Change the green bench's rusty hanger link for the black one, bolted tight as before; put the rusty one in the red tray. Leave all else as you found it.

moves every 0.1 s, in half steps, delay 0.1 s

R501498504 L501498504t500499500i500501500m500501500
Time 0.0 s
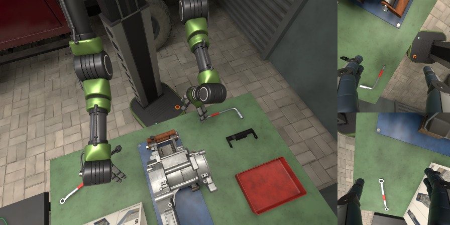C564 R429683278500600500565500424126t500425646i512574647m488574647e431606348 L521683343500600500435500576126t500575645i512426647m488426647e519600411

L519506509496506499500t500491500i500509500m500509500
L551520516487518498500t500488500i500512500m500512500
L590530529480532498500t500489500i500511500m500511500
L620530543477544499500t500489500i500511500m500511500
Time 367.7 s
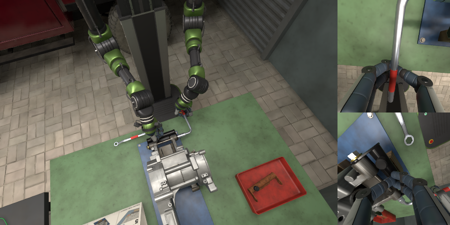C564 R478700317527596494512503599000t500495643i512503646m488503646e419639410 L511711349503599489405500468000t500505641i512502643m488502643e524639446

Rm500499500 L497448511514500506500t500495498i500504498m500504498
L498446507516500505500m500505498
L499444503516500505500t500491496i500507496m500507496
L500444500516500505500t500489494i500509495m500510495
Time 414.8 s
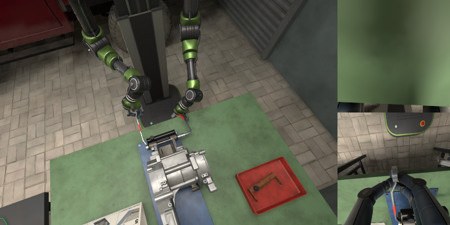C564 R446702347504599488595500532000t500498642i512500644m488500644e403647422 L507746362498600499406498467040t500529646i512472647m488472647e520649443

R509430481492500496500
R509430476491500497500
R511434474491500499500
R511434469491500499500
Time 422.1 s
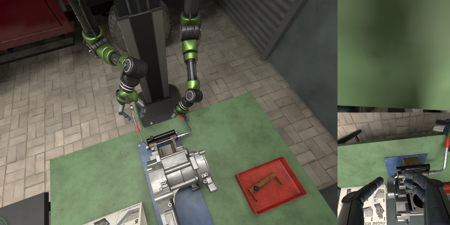C564 R451675333514588455595501531043t500469645i512529646m488529647e401647423 L507746361499600500406499467040t500529646i512472647m488472647e521649443

R507492487432498477500
R507490487432498477500 L499498498
R505488488432500477500
R503486489432500477500
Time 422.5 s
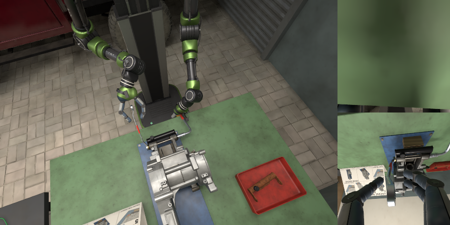C564 R452673330524562425595501531043t500469645i512529646m488529647e388642430 L507746361498600500406499467040t500529646i512472647m488472647e521649442

R503484491432500477500
R505482490432498477500
R506482492437498478500
R505486496453498483500
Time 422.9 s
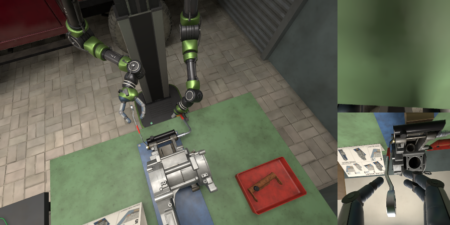C564 R453670327530525408595501531043t500469645i512529646m488529647e382640430 L507746361499600500406499467040t500529646i512472647m488472647e521649442

R502492499
hold
hold
hold
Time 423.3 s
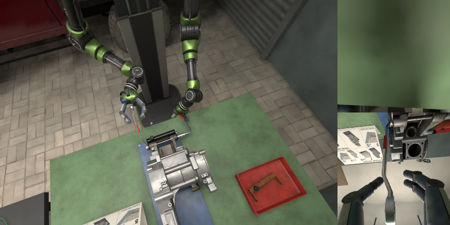C564 R454668326532504405595500532043t500469645i512529646m488529647e383641429 L507746361499600500406499467040t500529646i512472647m488472647e521649442

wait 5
R503510489 L498500494501504496500
R507518477 L500504492502504493500
R509510468497500499500 L500508487
R509492468495500497500 L500510487
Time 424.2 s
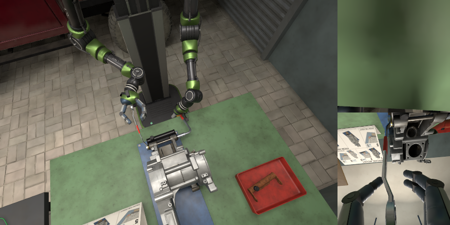C564 R454669325532504405595500532043t500469645i512529646m488529647e385641429 L507747361499600500405499467040t500529646i512472647m488472647e521649442

R509478468491500497500 L499510490
R509472468488500495500
R510472465486500496500
R512472465486500496500 Li500501500
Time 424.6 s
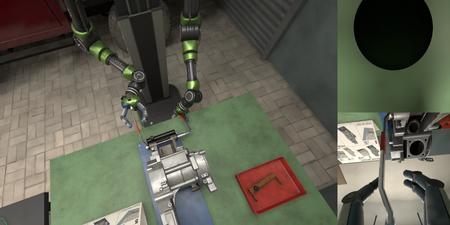C564 R456667320532499405595500532043t500469645i512529646m488529647e389643428 L508748360500600499406499467040t500529646i512471647m488472647e521649441

R513474462486500496500
R510476465486500496500
R508482472491500497500
hold
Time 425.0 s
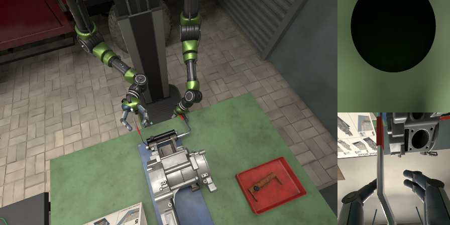C564 R458662315532491406595501532043t500469645i512529646m488529647e394645427 L508748360500600498405500467040t500529646i512472647m488472647e521649441

hold
hold
hold
R506498479499498498500
R508496472497498499500
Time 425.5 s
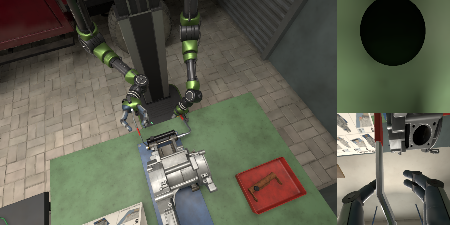C564 R458660314531488406595500531043t500469645i512529646m488529647e395645426 L508747360499600498405499468040t500529646i512472647m488472647e521649441

R510494465
R512494463497500499500
R512496459497500499500 Li500500499
R514496456
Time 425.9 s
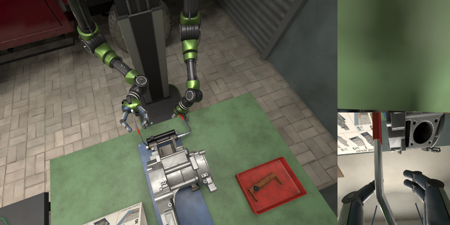C564 R459659313531487406595500531043t500469645i512529646m488529647e397645426 L508747361499600497405498468040t500529646i512472647m488472647e521649441

R514496452495498497500
R516496449 Li500499500
R515496447495498497500
R515496447495498497500
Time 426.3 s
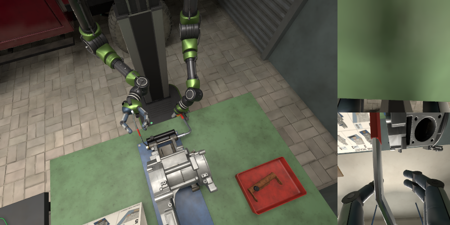C564 R460658310531485406595500531043t500469645i512529646m488529647e399646424 L508746361499600495405497468040t500529646i512473646m488472647e521649442

R514494456 Li500500501
R513494460
hold
hold
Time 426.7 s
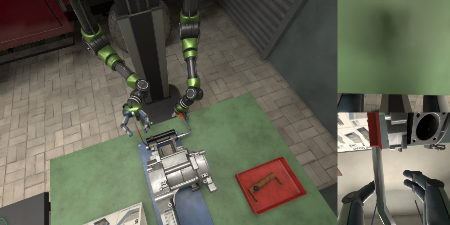C564 R460658308531482407595500532043t500469645i512529646m488529647e401647423 L508745361498600493405496469040t500529646i512472647m488472647e520649443

hold
hold
R512486465
R514484458
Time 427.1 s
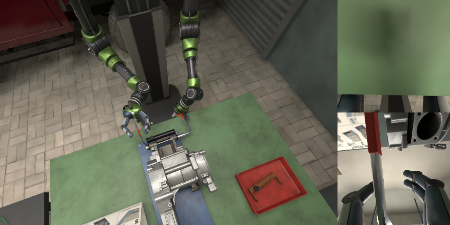C564 R460658307532479408595500532043t500469645i512529646m488529647e402647422 L508745360497600493405495469040t500529646i512472647m488472647e520649444

R516482451
R517482447
R520482442
R520484442
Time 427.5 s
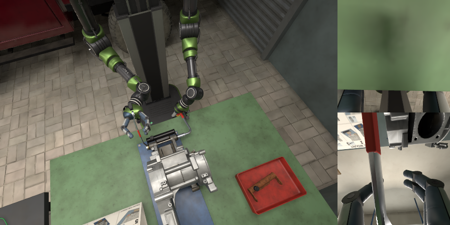C564 R461657305531478408595501532043t500469645i512529646m488529647e404647421 L508744361497600492405495469040t500529646i512472647m488472647e520649444

R518486444
hold
hold
R501506491502500499500 L500504494502500499500m500501500
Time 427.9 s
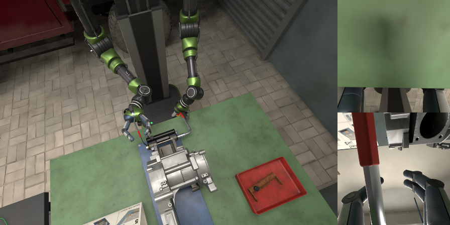C564 R462658302532476408595500532043t500469645i512529646m488529647e406648419 L508744361496600491405494469040t500529646i512472647m488472647e520649445

hold
L501506496506500498500
hold
hold
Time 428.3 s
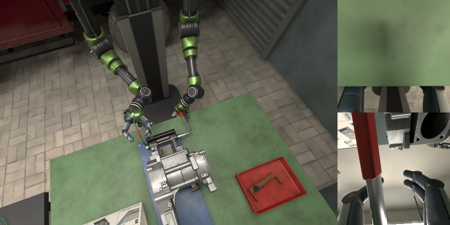C564 R462659302531475408595500532043t500469645i512529646m488529647e405648419 L508743360494599488405491469039t500529646i512472647m488472647e520649447

hold
hold
hold
hold
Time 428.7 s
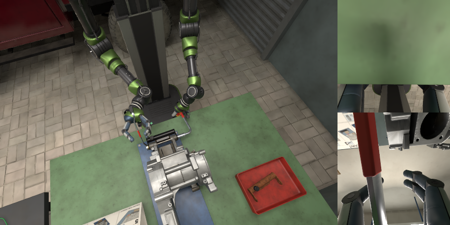C564 R462659302531475408595500532043t500469645i512529646m488529647e405648420 L508743360495599489405492469039t500529646i512472647m488473647e520649447

hold
R499498503508500504500
R493498517512500505500
R488500535519500507500
R484504549521500508500 L499506496
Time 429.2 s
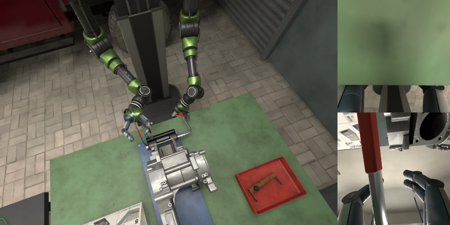C564 R461659303532477408595501532043t500469645i512529646m488529647e404648421 L508743360495599490405492469039t500529646i512472647m488473647e520649447

R484510555523502507500 L496508499515500493500
R480518558526502509500 L494514502526500488500
R481528554525500507500 L496516499526500488500
R482536551523500507500 L497516497
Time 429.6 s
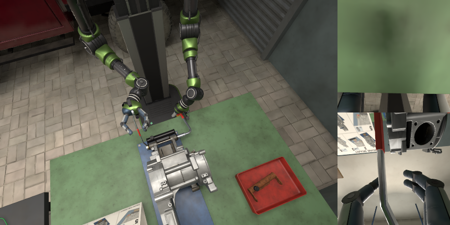C564 R459661311532489406595501532043t500469645i512529646m488529647e396645426 L508745360498600495405496468039t500529646i512472647m488473647e520649444

R484538549521500508500 L498512494
R482538550519500507500 L499502496
R479528555514500504500 L496482501
R478518557 L495460504
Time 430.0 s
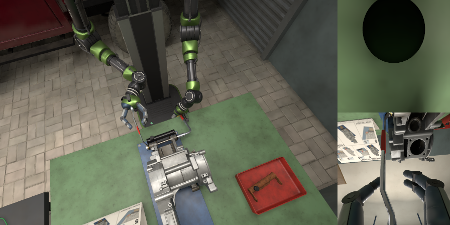C564 R456667320532501405595501532043t500469645i512529646m488529647e389643429 L508747361500600501406500467039t500529646i512472647m488473647e521649441

R480508556 L495434504
R481504554 L494414500
R484502545 L496406499
R490502535 L498404501
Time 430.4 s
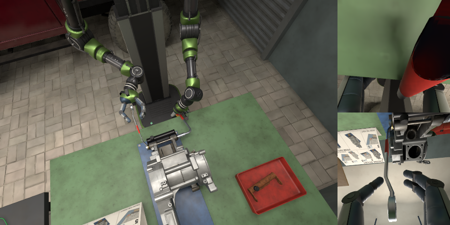C564 R453669329532505405595500532043t500469645i512529646m488529647e380640428 L507738361500600502405501467039t500529646i512472647m488473647e520649445

R494500521 L500412500
L500422500
L500436500
L500450500
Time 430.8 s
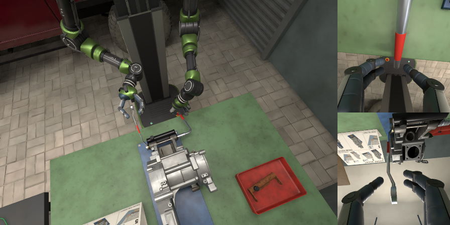C564 R451670333532505405595500532043t500469645i512529646m488529647e376639427 L506723361501600502405502468039t500529646i512472647m488473647e520649449

L500470500
L501486502
hold
hold
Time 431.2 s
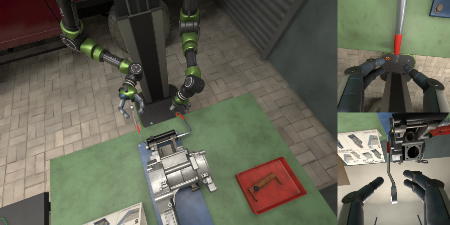C564 R451670333532505405595500532043t500469645i512529646m488529647e376639427 L506717361501600502405502468039t500529646i512472647m488473647e520649450

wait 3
L500500500
R503500501
hold
hold
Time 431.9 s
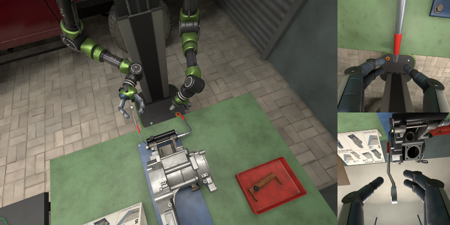C564 R451670333532505405595500532043t500469645i512529646m488529647e377639427 L507717361501600503405502468039t500529646i512472647m488473647e520649450

hold
L501500502
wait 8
R495522506484498496500
R489548505468496491500
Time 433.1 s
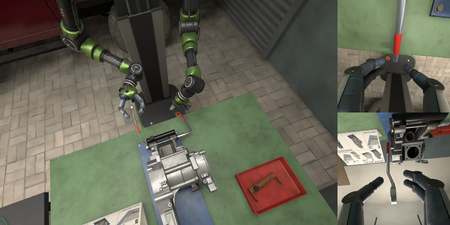C564 R451670333532505405595500532043t500469645i512529646m488529647e377639426 L507717361501600503405502468039t500529646i512472647m488473647e520649450

R485576505450492486500
R487588498440490483500
R495586483440488483500
R502576466445488484500
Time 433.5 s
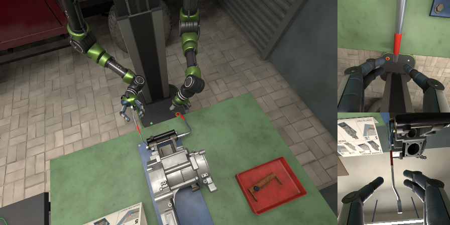C564 R449681333535476409594502535043t500469645i512529646m488529647e384642425 L507717361501600503405502468039t500529646i512472647m488473647e520649450

R506560458454490487500
R507548462464492490500
R505530475477494493500
hold
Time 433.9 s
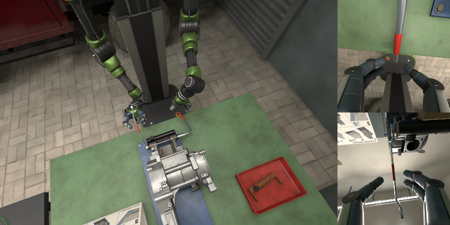C564 R450691327537450422592506540043t500469645i512529646m488529647e409649415 L507717361501600503405502468039t500529646i512472647m488473647e520649450

hold
hold
hold
hold
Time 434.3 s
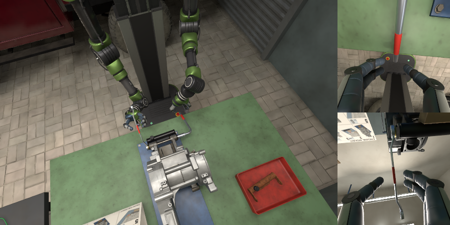C564 R450692326537447424591506540043t500469645i512529646m488529647e414649409 L507717361501600503405502468039t500529646i512472647m488473647e520649450

hold
hold
hold
hold
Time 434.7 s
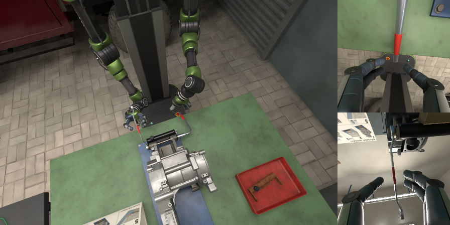C564 R450692326537447423591506540043t500469645i512529646m488529647e414649409 L507717361501600503405502468039t500529646i512472647m488473647e520649450

hold
R501494497t500504500i500495500m500495500
R505490490
R509486482t500504500i500495500m500495500
R512482477t500504500i500496500m500496500
R512482477t500502500i500498500m500498500
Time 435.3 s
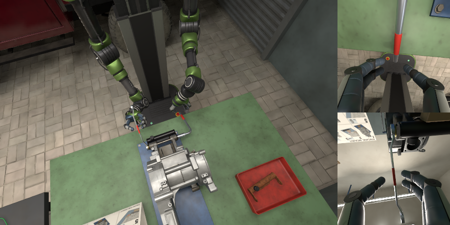C564 R451690324537447423591506540034t500473645i512524646m488524647e414649410 L507717361501600503405502468039t500529646i512472647m488473647e520649450

R512484479t500511497i500492498m500491498
R508488485t500503499i500498499m500497499
R507490489t500509497i500492498m500492498
R505492494t500496502i500503501m500504501
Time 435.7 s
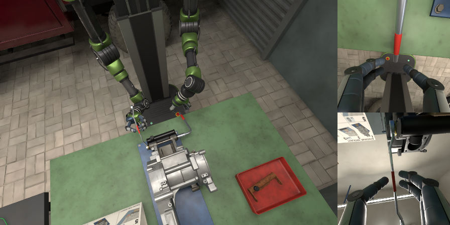C564 R453688321537447423591506540021t500480644i512519645m488518646e415649409 L507717361501600503405502468039t500529646i512472647m488473647e520649450

Rt500496502
R500498500
Rt500502501i500497501m500497501
Rt500504500
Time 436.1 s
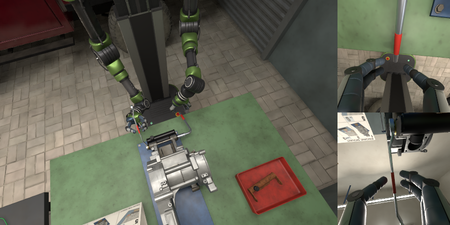C564 R454687320537447423591506540027t500477645i512521646m488521646e415649409 L507717361501600503405502468039t500529646i512472647m488473647e520649450

Rt500505500m500495500
Rt500504499i500497499m500497499
Rt500510496i500492497m500492497
Rt500502499i500498499m500498499
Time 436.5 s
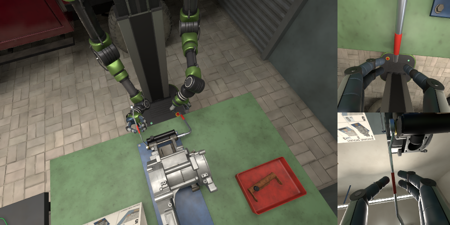C564 R454687320537447423591506540016t500483645i512516646m488516646e415649409 L507717361501600503405502468039t500529646i512472647m488473647e520649450

Rt500508497i500493498m500493498
Rt500498502i500501501m500501501
Rt500503500i500497500m500497500
Rt500509496i500492497m500492497
Rt500513494i500489496m500489496
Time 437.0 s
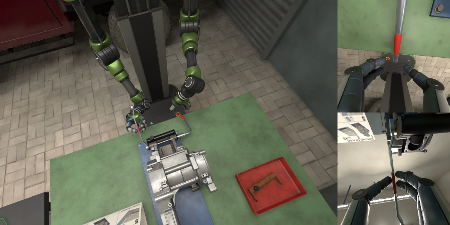C564 R454687320537447423591506540006t500489644i512511645m488511645e415649409 L507717361501600503405502468039t500529646i512472647m488473647e520649450

Rt500518491i500486494m500486494
Rt500519490i500484493m500484493
Rt500519489i500483492m500484492
Rt500520489i500482492m500483492
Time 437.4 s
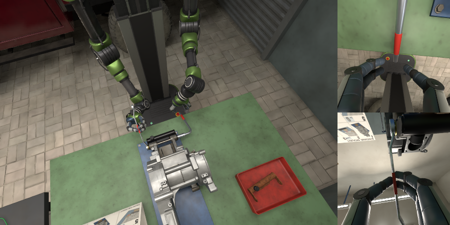C564 R454687320537447423591506540000t500492642i512509644m488508645e415649409 L507717361501600503405502468039t500529646i512472647m488473647e520649450

hold
hold
Ri500482491
hold
R499496503
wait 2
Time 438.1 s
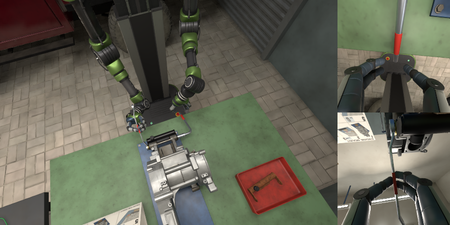C564 R454687320537448423591505540000t500493642i512509644m488508645e415649409 L507717361501600503405502468039t500529646i512472647m488473647e520649450

hold
R500494500503502501500
R499490496508502504500
R497490497505508509500
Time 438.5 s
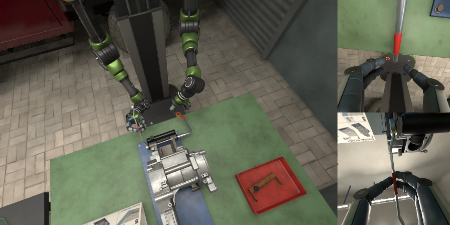C564 R454687320537448423592506540000t500493642i512509644m488508645e414649410 L507717361501600503405502468039t500529646i512472647m488473647e520649450

R493494498500514515500t500519490m500482491
R494498500492516521500
R496500501489516524500
R500498500493522517500t500515492i500480490
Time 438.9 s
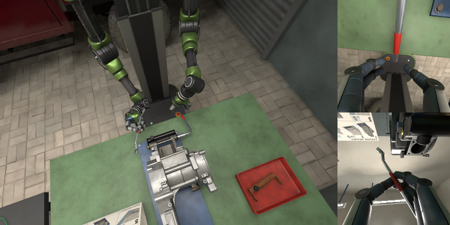C564 R453686319536451420593514533000t500497640i512508644m488502642e413649411 L507717361501600503405502468039t500529646i512472647m488473647e520649450

R502494499500528508500
R503496501497520509500
R499500504491506513500
R499500503493506511500i500479489
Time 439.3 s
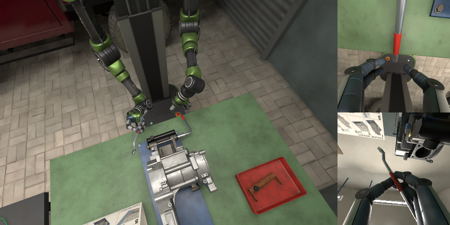C564 R453686319529452417595522521000t500496640i512508645m488501642e416649408 L507717361501600503405502468039t500529646i512472647m488473647e520649450

R502498499501514502500
R504494499502512499500
R501498502501502502500
R492500502500492500500
